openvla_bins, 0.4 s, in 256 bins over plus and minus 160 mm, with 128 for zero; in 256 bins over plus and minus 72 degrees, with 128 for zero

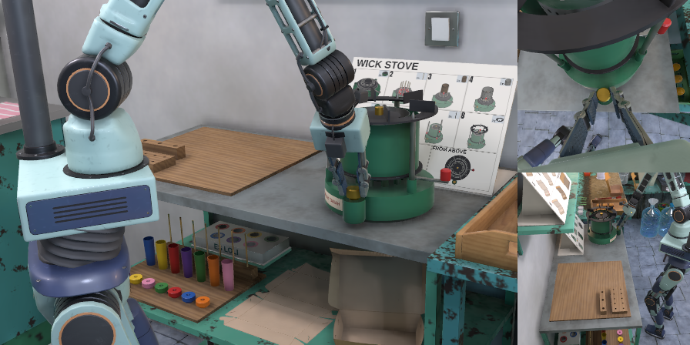R 186 25 1353, 24 68 69, 92 6 -38, 30. Base. Camera 1408, -5 -95 -31

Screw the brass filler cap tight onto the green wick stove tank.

126 128 130 130 168 142 0 128 128 128
